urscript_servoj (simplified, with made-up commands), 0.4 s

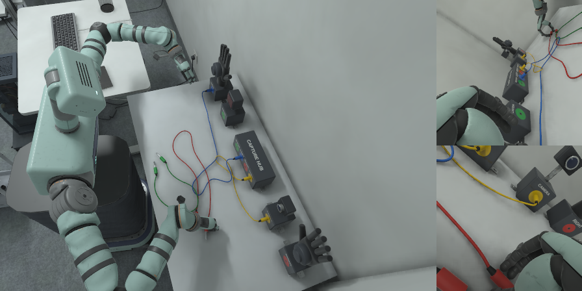R joints 57 84 -54 129 67 -81 101, 495 -291 812, 0 0 -100, 99 -14 0, 22, tips 13 22 104, 17 57 105, 3 57 105. L joints 6 86 14 109 141 -57 -40, 484 342 929, 30 -23 -93, -45 82 -35, 24, tips 13 -21 104, 18 -57 105, 3 -58 106. Torso joints 150. Base. Camera 419 -537 1872, 14 48 -86, 99 -14 8
right: servoj([0.9932, 1.4710, -0.9365, 2.2451, 1.1679, -1.4136, 1.7604])
right: rq_move(184)
right: set_thumb([0.013, 0.022, 0.104])
right: set_index([0.017, 0.057, 0.105])
right: set_middle([0.003, 0.057, 0.105])
left: servoj([0.0999, 1.4999, 0.2380, 1.9037, 2.4553, -0.9990, -0.7020])
left: rq_move(180)
left: set_thumb([0.013, -0.021, 0.104])
left: set_index([0.018, -0.057, 0.105])
left: set_middle([0.003, -0.058, 0.106])
set_torso([0.150])
set_base([0.000, 0.000, 0.0000])

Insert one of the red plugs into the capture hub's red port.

right: servoj([0.9927, 1.4719, -0.9366, 2.2453, 1.1689, -1.4121, 1.7593])
right: rq_move(224)
right: set_thumb([0.013, 0.028, 0.105])
right: set_index([0.017, 0.050, 0.106])
right: set_middle([0.003, 0.049, 0.106])
left: servoj([0.1004, 1.5011, 0.2385, 1.9043, 2.4553, -0.9986, -0.7010])
left: rq_move(179)
left: set_index([0.017, -0.058, 0.106])
left: set_middle([0.003, -0.057, 0.106])
set_base([0.000, 0.000, 0.0002])
